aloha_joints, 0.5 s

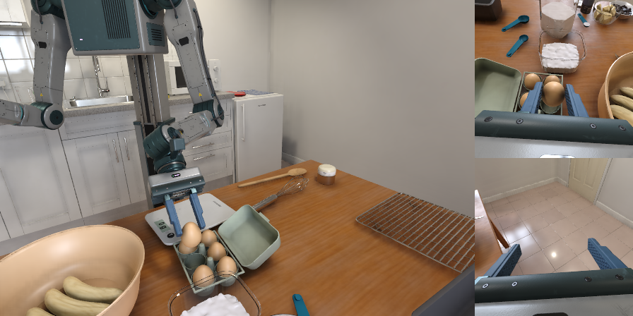R joints 13 7 101 18 -55 164, 698 -245 268, 85 18 -50, 24 -97 6, 110. L joints 4 15 91 -21 -57 49, 604 454 118, 59 49 -64, 64 -77 0, 37. Torso joints 886. Camera 1021 646 432, -91 -20 -35, -20 98 -2
[0.069, 0.264, 1.582, -0.363, -0.998, 0.859, 0.34, 0.230, 0.118, 1.764, 0.320, -0.958, 2.865, 1.00, 0.886]

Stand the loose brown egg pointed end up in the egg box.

[0.062, 0.247, 1.471, -0.413, -0.870, 0.911, 0.30, 0.230, 0.118, 1.763, 0.321, -0.958, 2.865, 1.00, 0.886]
